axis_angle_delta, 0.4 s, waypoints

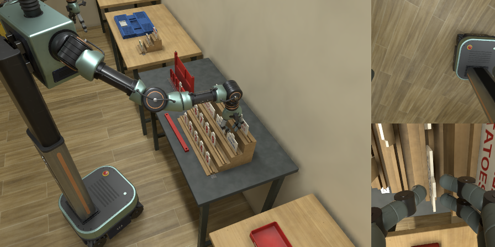R 515 -655 1030, 12 -5 -99, 91 -40 12, 14, tips 0 -16 145, 12 15 147, -12 15 147. L 417 476 1180, 0 0 -100, 0 -100 0, 126, tips 0 75 145, 12 -74 147, -12 -74 147. Base. Camera -277 -1146 1983, 50 50 -71, 71 -71 0

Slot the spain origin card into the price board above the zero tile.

right position: -0.1 -1.5 -0.8; rotation: -0.10 0.99 -0.14 0.5; gripper: 1.4; thumb: 0.0 0.1 0.0; index: 0.0 -0.1 0.0; middle: 0.0 0.0 0.0
left position: 0.0 0.0 0.0; rotation: 0.08 1.00 -0.03 0.1
base: 0.0 0.0 0.0
